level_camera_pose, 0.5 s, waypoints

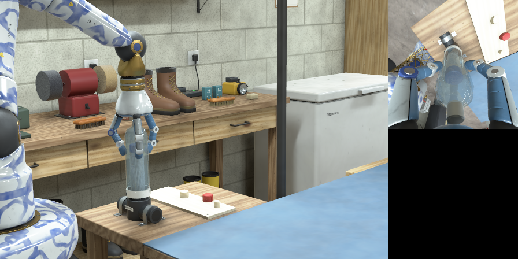R -148 345 1491, 1 100 0, 96 -1 -28, 49, tips 0 -32 145, 30 17 146, -26 16 146. Base. Camera 515, 0 19 98, 100 2 0
R463586623501600500596499472049t500500500i500500500m500500500 B500500500

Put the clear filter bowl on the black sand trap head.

R462587623501600500508500400034t500531486i463474475m533478479
